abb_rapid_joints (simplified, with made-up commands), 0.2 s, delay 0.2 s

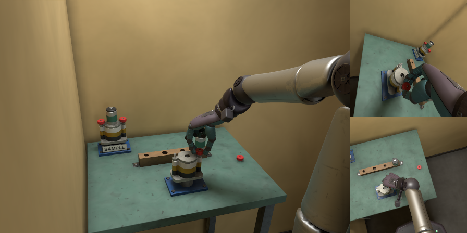R joints 44 4 31 109 36 50 -73, 475 0 128, 0 0 -100, 76 65 0, 19, tips 15 29 125, 24 63 126, 7 64 127, -10 40 66, -21 39 59. Torso joints 554. Base. Camera -134 406 585, 80 -42 -43, -45 -89 2
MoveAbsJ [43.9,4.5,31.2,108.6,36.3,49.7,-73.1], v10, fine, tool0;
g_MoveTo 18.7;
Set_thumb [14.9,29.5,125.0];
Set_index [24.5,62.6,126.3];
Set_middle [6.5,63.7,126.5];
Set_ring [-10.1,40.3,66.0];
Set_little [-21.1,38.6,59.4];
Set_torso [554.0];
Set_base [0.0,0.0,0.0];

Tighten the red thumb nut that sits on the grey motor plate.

MoveAbsJ [43.9,4.1,31.0,109.1,36.2,48.8,-71.9], v10, fine, tool0;
g_MoveTo 0.9;
Set_thumb [18.0,57.9,113.5];
Set_index [21.4,46.4,120.0];
Set_middle [5.4,48.6,118.9];
Set_ring [-10.0,40.3,60.9];
Set_little [-20.2,38.9,55.6];
